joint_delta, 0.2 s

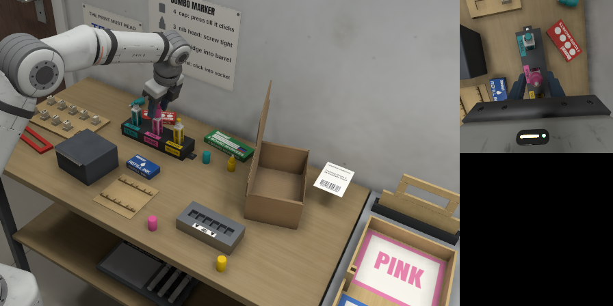R joints 25 33 75 17 72 79, 645 -203 116, 13 25 -96, 94 -34 4, 40. Torso joints 303. Base. Camera -329 -614 819, 77 15 -63, 26 -96 9

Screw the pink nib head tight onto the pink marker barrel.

R496495480485521330500 B500500500
